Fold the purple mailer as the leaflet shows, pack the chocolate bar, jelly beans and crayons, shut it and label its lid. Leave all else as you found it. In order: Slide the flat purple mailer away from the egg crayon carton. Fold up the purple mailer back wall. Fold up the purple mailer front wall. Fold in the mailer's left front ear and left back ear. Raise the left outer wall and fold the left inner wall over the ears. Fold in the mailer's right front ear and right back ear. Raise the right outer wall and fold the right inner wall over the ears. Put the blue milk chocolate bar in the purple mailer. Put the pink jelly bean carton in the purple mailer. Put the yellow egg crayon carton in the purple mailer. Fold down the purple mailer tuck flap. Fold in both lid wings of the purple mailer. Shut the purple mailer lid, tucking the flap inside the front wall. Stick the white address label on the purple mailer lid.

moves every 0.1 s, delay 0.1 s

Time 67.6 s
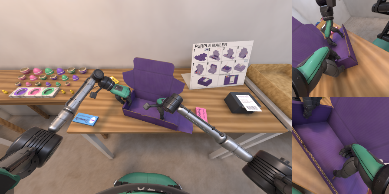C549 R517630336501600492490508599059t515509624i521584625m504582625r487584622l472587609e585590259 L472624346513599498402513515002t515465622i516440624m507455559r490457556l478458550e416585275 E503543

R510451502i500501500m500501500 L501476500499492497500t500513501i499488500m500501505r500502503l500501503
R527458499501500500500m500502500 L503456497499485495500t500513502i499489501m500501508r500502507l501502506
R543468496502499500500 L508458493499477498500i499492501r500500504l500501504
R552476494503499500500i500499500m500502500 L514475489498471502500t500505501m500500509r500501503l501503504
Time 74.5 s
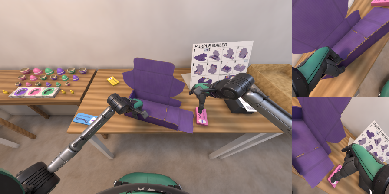C549 R558602333500600500489500599071t515488623i515604624m506544574r490540567l479539559e614571243 L488625328498600495455495411003t515467624i521449626m504447626r488446622l472410609e418598252 E503543

R495501505500498500500 L496500497500497500500t500499499i500502499m500501499r500504500
R488503513500495500500 L490500493500494500500t501485494i499510496m500503497r500506500
R484505518500493500500 L486500491500492500500t503473488i498517492m501507496l500501500
R483505519500492500500 L485499490500491500500t504467483i498521489m501509495l500502501
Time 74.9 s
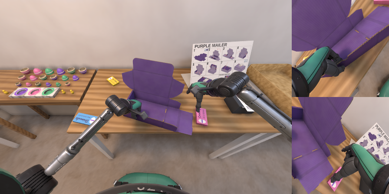C549 R555603337500600500484500599071t515488623i515604624m506544574r490540567l479539559e612573246 L486626326499600495460495409000t516464623i521450625m504450624r488451622l472410609e417598250 E503543

R483505519500492500500 L485499490500491500500t504468484i497520490r501506497
R483505519501492500500 L485499490500491501500r501508496l500502501
R483505519501493500500 L485500490500491501500l500501500
R483506519500493500500 L486500490500492500500i497520490r501506497
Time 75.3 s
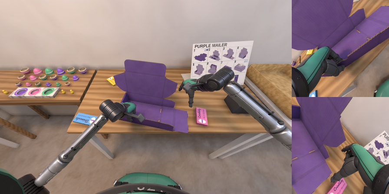C549 R548605344500600500473500596071t515488623i515604624m506544574r490540567l479539559e606576254 L480625322499600496472495404000t516463623i522451625m505451624r487452622l472412610e414599244 E503543

R487516513500495500500 L490501493499494500500l501499500
R493530505 L495502497
R498540499 L499503499
R498541497 L500503499
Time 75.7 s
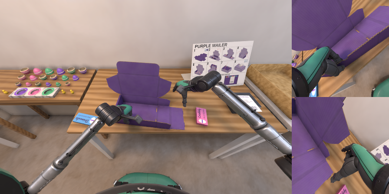C549 R543614349501600500467500594071t515488623i515604624m506544574r490540567l479539559e601579258 L476626320500600495479495402000t516463623i521451625m505451624r487453622l472412610e413598240 E503543

R498529498 L500504499
R499513499
R500502500
hold
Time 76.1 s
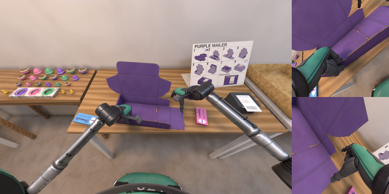C549 R543624348500600500467500594071t515488623i515604624m506544574r490540567l479539559e599583255 L476626320500600495479495402000t516463623i521451625m505451624r487453622l472411609e412598240 E503543

hold
R489500496500502500500
R475502489500506500500
R471503474500506500500
R478502459
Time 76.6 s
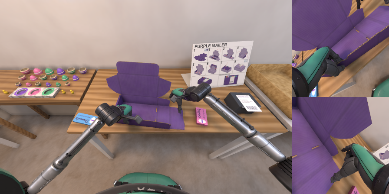C549 R538625346500600500471500596071t515488623i515604624m506544574r490540567l479539559e597584255 L476626320500600495479495402000t516463623i521451625m505451624r487453622l472411609e412598240 E503543

R479500457500499500500
R472500465500497500500 Lr502506497l500501500
R465500481500495500500i501501500
R462501495500495500500
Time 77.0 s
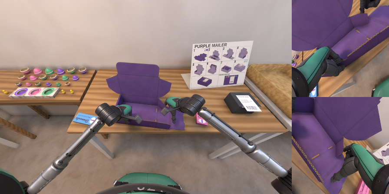C549 R526625329500600501471499596071t515488623i514605624m506544574r490540567l479539559e595589249 L476626320500600495479495402000t516463623i521451625m505451624r488453622l473412610e412598240 E503543

R485500502499496500500i501502500 Ll500501500
R519500501499497500500e518489496
R535499490500507500500
R526500474500520500500
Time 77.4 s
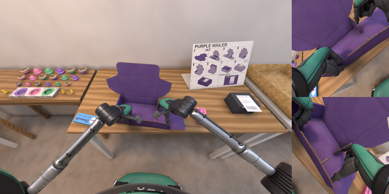C549 R523625329500600501467500594071t515488623i515605624m506544574r490540567l479539559e596589250 L477626320500600495479495402000t516463623i521451625m505451624r488453622l473413610e413598240 E503543

R506500477500533500500i500501500
R492500493500543500500 L500503500500500500500
R491499516500544500500
R498500533500539499500
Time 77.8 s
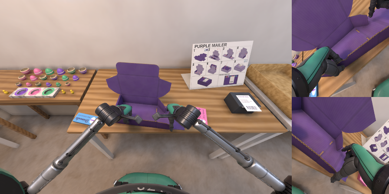C549 R527625323499600500515500599071t515488623i515605624m506544574r490540567l479539559e586596246 L476626320500600495479495402000t516463623i521451625m505451624r488453622l473414610e412598240 E503543

R497499536500524499500
R488500527500506499500t502500500
R478500514500490499500
R471500503500481500500
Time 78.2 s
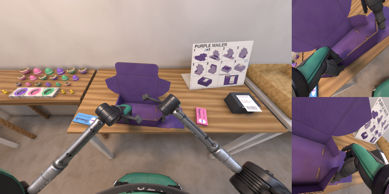C549 R524625335501600500539500592072t514487623i515606624m506544574r490540567l479539559e575597254 L476626320500600495479495402000t516463623i521450625m505451624r489453622l473414610e413598240 E503543

R468501498499479501500t502500500e499497507
R469504499497482501500e496497509 Lt503469485i497521489m500507497r500506496l500501500
R471508502495489501500e487498511
R473511504494496501500t503498500e480500512
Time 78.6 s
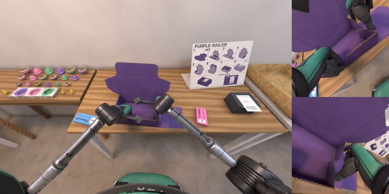C549 R513625335500600498516502599071t514489623i515606624m506544574r490540567l479539559e574596257 L476626320500600495479495402000t516463623i521450625m504451624r488453622l473414610e412598240 E503543

R473511505494499501500t506498500
R476509505494500501500t506497499i502501500
R484505504t504497499
Rt502497499i501502500
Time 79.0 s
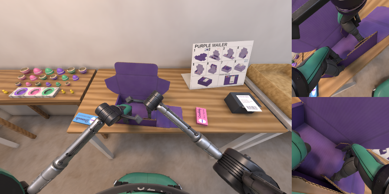C549 R503629336500599490511510599070t516489623i515605624m506544574r490540567l479539559e565596262 L476626320500600495479495402000t516463623i521451625m504452624r487454621l472415610e413598240 E503543

R499501500t502497499
Rt501498499
hold
Ri501503499
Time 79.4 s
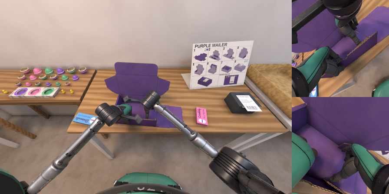C549 R501630336499599489511511599072t518487623i516604624m506544574r490540567l479539559e563596262 L476626320500600495479495402000t516463623i521451625m504452624r487454621l472415610e412598240 E503543

hold
Rt500500499i500504499
Rt501502500
Rt500503501
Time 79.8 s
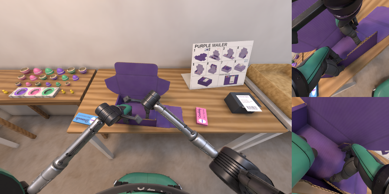C549 R501630336499599489511511599072t518488622i516605624m506544574r490540567l479539559e564596262 L476626320500600495479495402000t516463623i521451625m504452624r487454621l472415610e413598240 E503543

Rt500504501
Rt496503500
Rt500501500
Rt498500500i499501499
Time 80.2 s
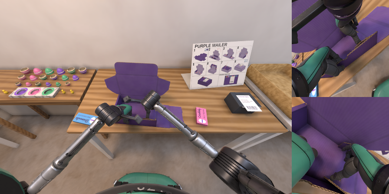C549 R501630336499599489511511599068t517492623i516606623m506544574r490540567l479539559e564596262 L476626320500600495479495402000t516463623i521451625m504452624r487454621l472415610e413598240 E503543

Rt500499500
Rt497500499
Rt502499500
Rt501499500
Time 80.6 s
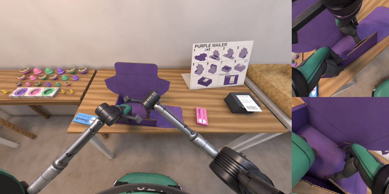C549 R501630336499599489511511599067t516493623i515606623m506544574r490540567l479539559e564596262 L476626320500600495479495402000t516463623i521451625m504452624r487454621l472415610e413598240 E503543

Ri500499500
R501494498t500506502i500488503
R503475490499499500500t499510502i500483503e507496504
R506456483499498501500t498512501i500482502e513493506
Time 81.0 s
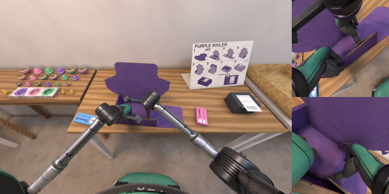C549 R501629336499599489511511599065t517494624i515603624m506544574r490540567l479539559e564596262 L476626320500600495479495402000t516463623i521451625m504452624r487454621l472415610e413598240 E503543

R515451486500495500500i500488500
R527458492501491500500t499506499i500490499
R539469493503487500500t500509499i500491499 L501504499t502469485i497522488m501507495r502506497l500501500
R548481491505485501500t500510500i500495500 L501502500498500501500
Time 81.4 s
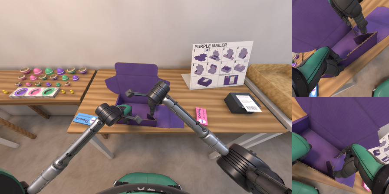C549 R507612331500599489504511599042t515506625i515583625m506544574r490540567l479539559e571593264 L476626320500600495479496402000t516463623i521451625m504452624r487454621l472415610e413598240 E503543

R557494489505484505500t500499500 L501496503493500501500
R561503489504483509500t501514499i502484498m500500498r500500498l500500499 L501488507488500502500
R563506490504483511500t500501500i500498500m500499500r500500499l500500501 L502482510486500502500
R561508489504483513500t500504500m500500501l500500501 L502481510485500502500
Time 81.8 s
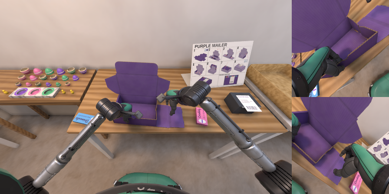C549 R533608327493600496479502598025t515517624i516571625m506544573r490540566l479539559e601587243 L476623321498599484479484403000t516463623i521451625m504452623r487454621l472416610e417599249 E503543

R558514487502483515500m500500501l500500501 L501482511485500502500
R552522485501482516500 L501483512486500502500
R543532484499483517500 L501485512486500502500
R532539484497485517500 L501486512486500501500
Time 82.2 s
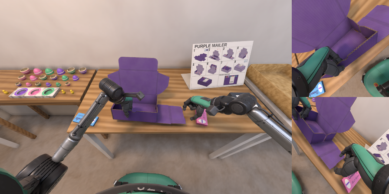C549 R556616321473596496456492590027t515518625i515576625m506544574r490540566l478539560e616572225 L477616325496593464480464409000t516463623i521451625m504452623r487454621l472416610e425596263 E503543

R514539490498490512500 L501487512488500501500e509486530
R496532497499494507500 L501489510490500501500e501485526
R477519502 L499494506e499490516
R469506504 L499500500500500500500e497498502
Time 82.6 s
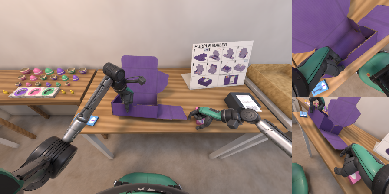C549 R559631317460591489447487584027t515518625i515576625m506544574r490540566l478539560e612578224 L477610329494586450480449416000t516463623i521451625m504452623r487454621l472416610e427591273 E503543

R476499503501499500500 L499510490509500500500
R487497500502498501500 L501518482518500498500t503468484m501505497r501504498l500501500
R493495498502497501500 L500524479523500497500t503467484r501502499
R494493498502496501500i501503501 L500527479524500497500
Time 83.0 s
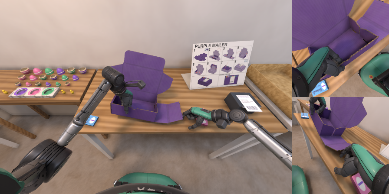C549 R552631319459591490446485583026t515518625i514575625m506543574r490540566l478539560e610580225 L476614326494592460480460411000t515464624i521451625m504453623r488456620l472416610e422594265 E503543

R493490499504497500500 L501528482523500497500
R490488500506498498500i501502500 L501524486520500497500
R482487500508500496500 L501514491513501498500
R473485501509501496500
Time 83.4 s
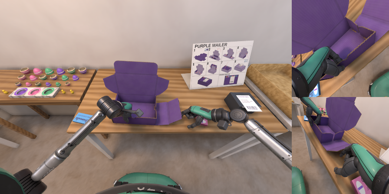C549 R550627319459591493444481581028t515518625i515577626m506543574r490540566l478539560e611579225 L476625321498600490480490403000t515464624i521451625m505452623r488455620l472417610e411597245 E503543

R469481503510500496500
R468477505511496496500
R468475506512492496500 Lr501502499l500501500
R467477507513488496500
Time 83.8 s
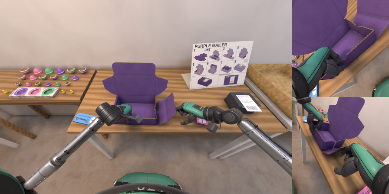C549 R539619321465593506442473577028t515517625i515577625m506543574r490540566l478539560e610581226 L476626320499600495479495402000t515464624i521451625m505452623r488455620l472417610e409596243 E503543

R467479509513484496500
R468483510512481497500 Lr500501500
R470489510511479498500i500500501
R472494510510480500500i500500501
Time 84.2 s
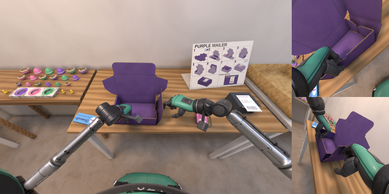C549 R523610325467593517424463553028t515517625i515576625m506543574r490540566l478539560e604585239 L476626320499600495479495402000t515463624i521451625m505452623r488455620l472418610e409596243 E503543

R475501509506482501500i500501500
R478507507502486502500
R482514505500491502500
R485519503500495501500i499506500
